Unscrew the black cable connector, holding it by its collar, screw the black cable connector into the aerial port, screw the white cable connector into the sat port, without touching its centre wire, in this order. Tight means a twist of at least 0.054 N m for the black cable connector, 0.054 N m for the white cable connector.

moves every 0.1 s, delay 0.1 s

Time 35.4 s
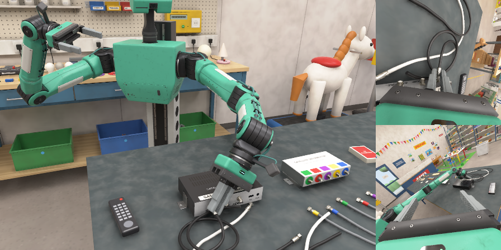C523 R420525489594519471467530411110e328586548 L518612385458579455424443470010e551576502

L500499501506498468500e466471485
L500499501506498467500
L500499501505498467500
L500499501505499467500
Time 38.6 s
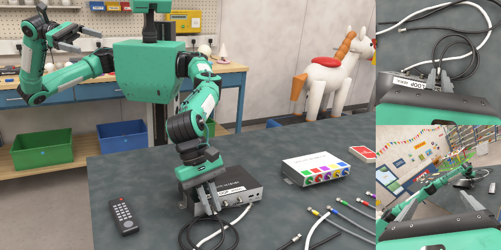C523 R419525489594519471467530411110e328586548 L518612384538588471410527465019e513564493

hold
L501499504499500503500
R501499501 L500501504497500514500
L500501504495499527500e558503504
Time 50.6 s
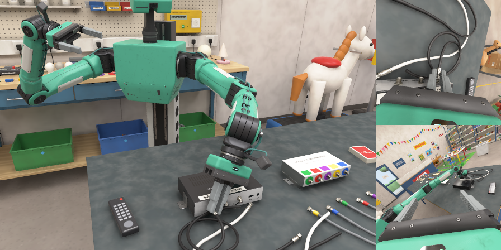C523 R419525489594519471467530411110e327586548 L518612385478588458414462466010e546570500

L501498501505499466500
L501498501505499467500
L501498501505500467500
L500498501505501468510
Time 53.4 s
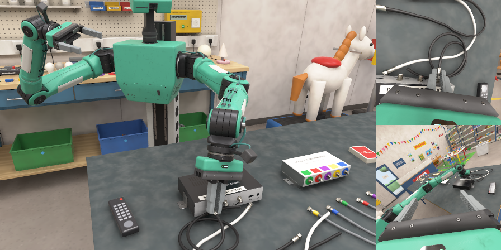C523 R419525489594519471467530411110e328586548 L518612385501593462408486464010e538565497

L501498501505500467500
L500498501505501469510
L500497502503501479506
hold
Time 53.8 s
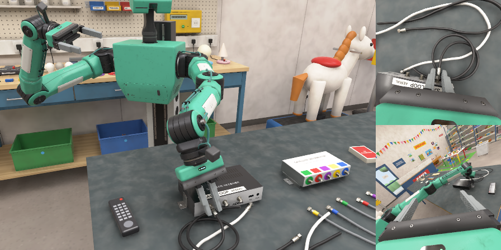C523 R419525489594519472467530411110e328586548 L518612384538587470410527465016e516563493

hold
L501499503499500503500
L500500503497499514500
L500500503495499526500
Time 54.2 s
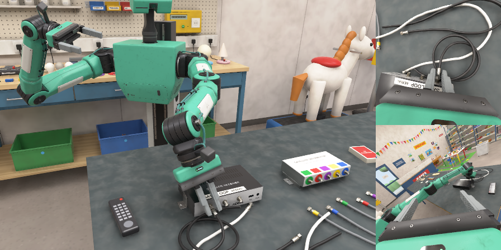C523 R419525489594519471467530411110e327586548 L518612384532589468409520464016e521563493

L502500503495500533500
L500500502495501535500
L498499502494501535500e541516510
L498499502494502534500
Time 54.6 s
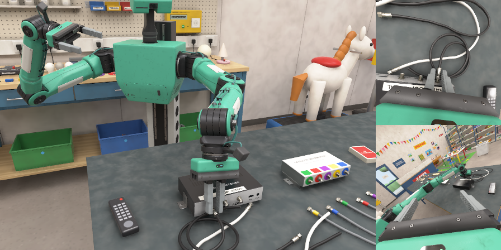C523 R419525489594519471467530411110e327586548 L518612385489591460410473464016e543568498

L499499502494503534500
L499499501494503532491
L500499501496502521500
L499498501498501509500
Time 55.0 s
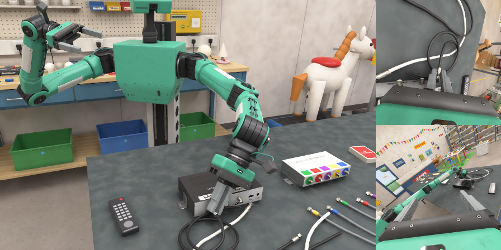C523 R420525489594519471467530411110e327586548 L518612385453575454428437471011e552577503

hold
L500499501500499498500
L500499502502498486500
L500499502505498474500
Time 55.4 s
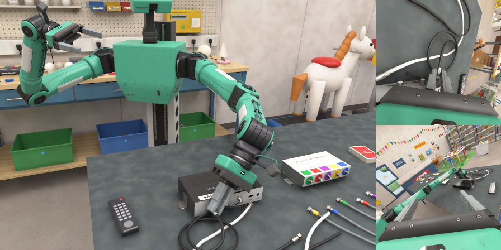C523 R419525489594519471467530411110e327586548 L518612385458578454425442470011e552576502

L500499502506498467500
L500498501506498466500
L500498501505498467500
L501498501505499467500
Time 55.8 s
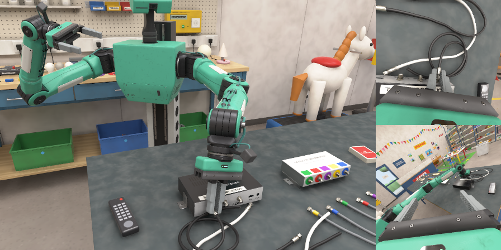C523 R419525489594519471467530411110e328586548 L518612385501593463408486463011e537566496

L501498501504500467500
L501498501504501469510
L500497501503501480506
L499498502501500492500
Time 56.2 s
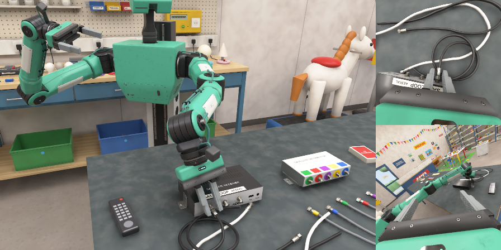C523 R419525489594519471467530411110e328586548 L518612384538587470410526465017e516564493

hold
L501499504499500502500
L500500504498500514500e526499501
L500501503496499526500e547501504
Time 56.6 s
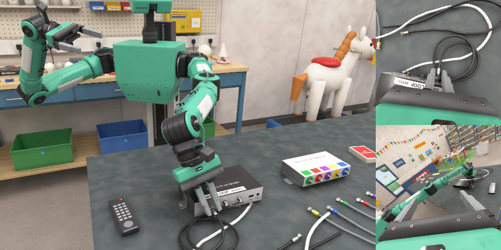C523 R419525489594519471467530411110e327586549 L518612384533589468409521464016e521563493

L502500503495499533500
L500500502494501535500
L499499501494502535500
L499499502494502535500
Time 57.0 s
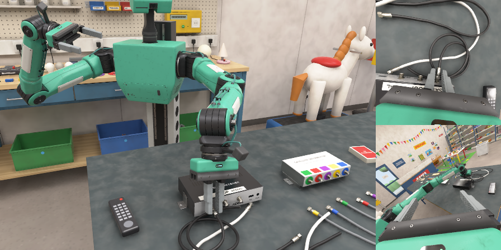C523 R419525489594519471467530411110e327586549 L518612385489591460410474465016e542568498

L498499502494503535500
L499498502494503532491e520523510
L500498501496502521500
L500498501
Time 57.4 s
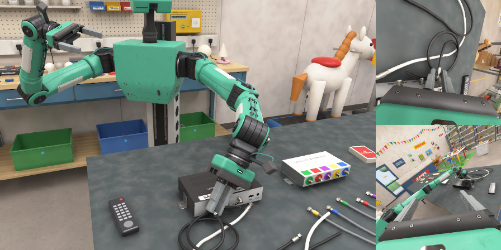C523 R420525489594519471467530411110e327586549 L518612385452575454428437471011e553577503

hold
L499499501500499497500
L500499501502498486500
L500499501505498474500
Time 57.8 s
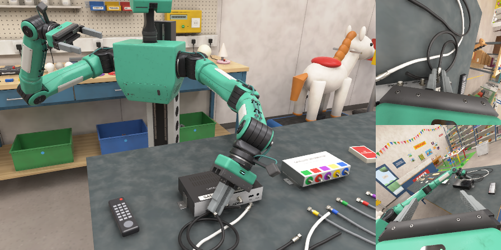C523 R420525489594519471467530411110e327586549 L518612385458578454424442470010e552575502

L500499501506498468500
L500499501505498467500
L500499501505498467500
L501499501505499466500
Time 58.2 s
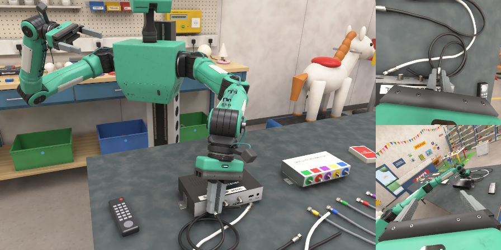C523 R419525489594519471467530411110e327586549 L518612385500593463408486464010e537566496

L501499501505500466500
L500498501504501469500
L500498501502501480500
hold
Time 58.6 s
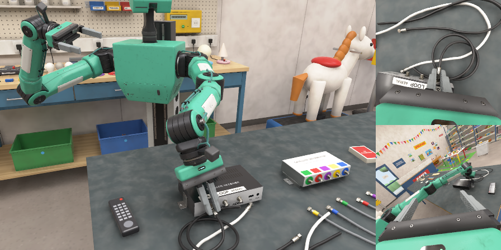C523 R419525489594519472467530411110e327586548 L518612385539587470411527465010e516564493

hold
L501498502
R500499501
hold
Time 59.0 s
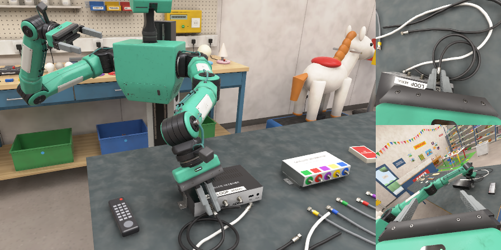C523 R419525489594519471467530411110e327586549 L518612385539587470411528465010e517564493

L500498501499500500506
hold
hold
L500499503500500500500
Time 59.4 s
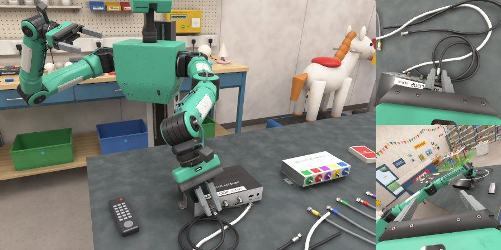C523 R419525489594519471467530411110e327586549 L518612384539587469411528465016e516563493

L500500504500500502500
L500500503498500514500
L501500503495499526500e549502504
L502500503494499533500
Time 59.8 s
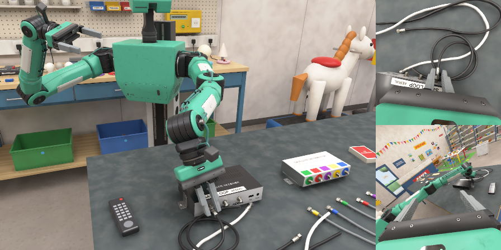C523 R419525489594519471467530411110e327586548 L518612384523591466408510463016e527564494

L500500503494500535500
L499499502495502535500
L499499502494503534500
L498499501494503535500e528522513
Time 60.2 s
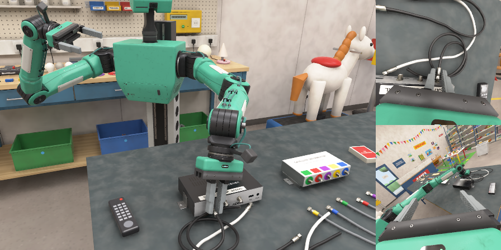C523 R419525489594519471467530411110e327586549 L518612385478588458414462466016e546571500

L499498501494503533491
R499499502 L500497501496502521500
hold
L500498502499500501500
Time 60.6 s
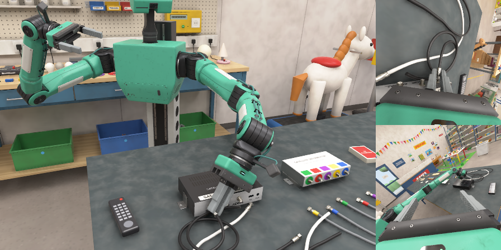C523 R419525489594519471467530411110e327586549 L518612384452574454429436472010e553577503

L500498502500500498500
L500499502503499487500
L500499502505497474500
L500499502505497467500
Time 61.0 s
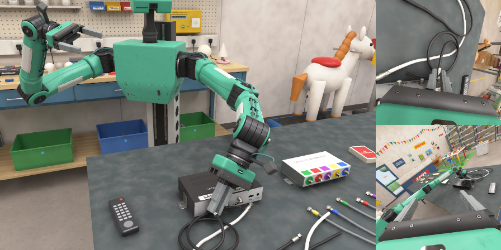C523 R419525489594519471467530411110e327586549 L518612384467584456419451468010e549572501

L500498502505498466500
L500498502505499466500
L500498502505499466500
L500498502505500467500
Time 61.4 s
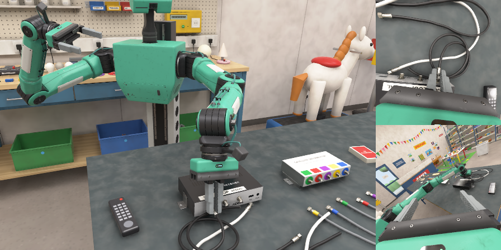C523 R419525489594519471467530411110e327586549 L518612385507593463407492464010e538566497

L500498502505500469510
L500498502503500480506
L500498502
R502499501
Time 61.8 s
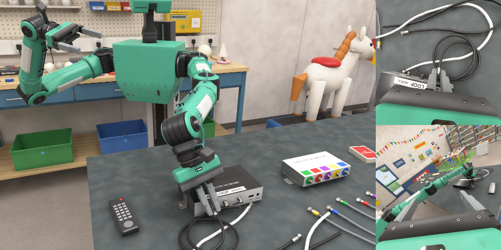C523 R419525489594519472467530411110e327586548 L518612385540587470411528464010e516564493

L501498502
hold
L500499503499500502500
L500500503498500513500
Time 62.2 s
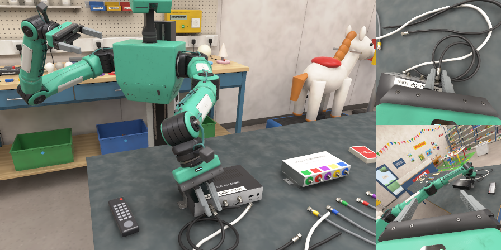C523 R419525489594519471467530411110e327586549 L518612384539587469411527464016e516563493

L501500503496500526500e546502504
R501499502 L502500503495500533500
L500499503494500535500
L498500502494501535500
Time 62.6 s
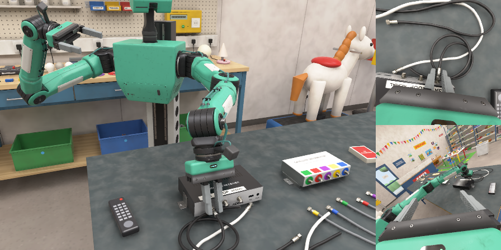C523 R419525489594519471467530411110e327586549 L518612384501592462408486463016e538566497

L498499502494502535500
L499499501494503535500
L499498501494503533491e520523511
L500498501496502521500
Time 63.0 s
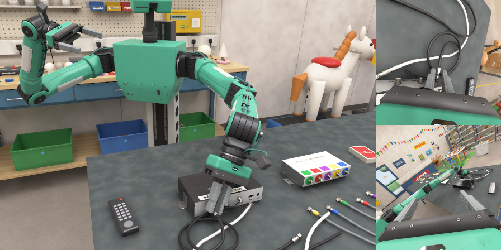C523 R419525489594519471467530411110e327586549 L518612384458578454425442470016e552575502

L500498502498501508500
hold
L500498502500500498500
L500498502503499487500
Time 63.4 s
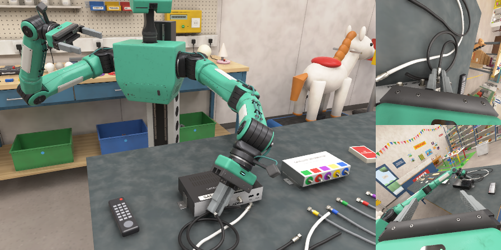C523 R419525489594519471467530411110e327586549 L518612384452575453428437471010e553577503

L500498502505497474500
L500498502505497467500
L500498502505498466500
L501498502505499467500
